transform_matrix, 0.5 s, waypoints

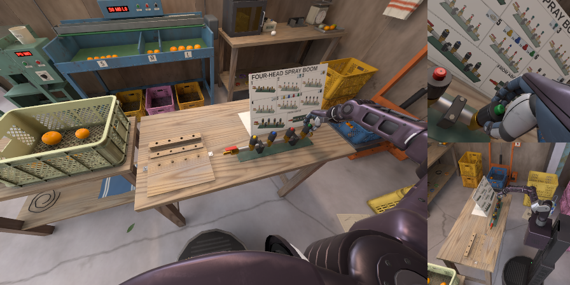R 506 -517 101, 0 0 -100, 100 -7 0, 27, tips 12 20 104, 20 59 105, 5 59 105, -8 34 55, -18 33 50. Base. Head -9 52. Camera 125 -16 572, 61 -10 -79, -16 -99 0
matrix: 0.069 0.998 -0.001 0.506 0.998 -0.069 0.004 -0.517 0.004 -0.001 -1.000 0.101; gripper: 0.027; thumb: 0.012 0.020 0.104; index: 0.020 0.059 0.105; middle: 0.005 0.059 0.105; ring: -0.008 0.034 0.055; little: -0.018 0.033 0.050
base: 0.000 0.000 0.000
head: -0.160 0.909

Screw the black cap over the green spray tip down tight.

matrix: 0.422 0.907 0.002 0.506 0.907 -0.422 0.005 -0.515 0.006 0.000 -1.000 0.101; gripper: 0.008; thumb: 0.014 0.034 0.100; index: 0.019 0.050 0.103; middle: 0.005 0.052 0.103; ring: -0.008 0.034 0.052; little: -0.018 0.033 0.049
